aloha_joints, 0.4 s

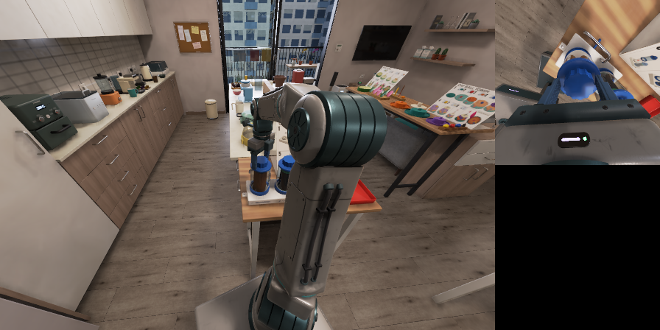R joints 49 12 35 101 -8 69 143, 479 -142 201, 0 -1 -100, 43 -90 1, 68. Torso joints 499. Base. Camera 3 117 622, 72 -30 -63, -39 -92 0
[0.849, 0.207, 0.611, 1.769, -0.136, 1.206, 2.502, 0.61, 0.499, 0.000, 0.000, 0.000]

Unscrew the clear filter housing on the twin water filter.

[0.828, 0.201, 0.581, 1.773, -0.127, 1.199, 2.799, 0.61, 0.499, 0.000, 0.000, 0.000]
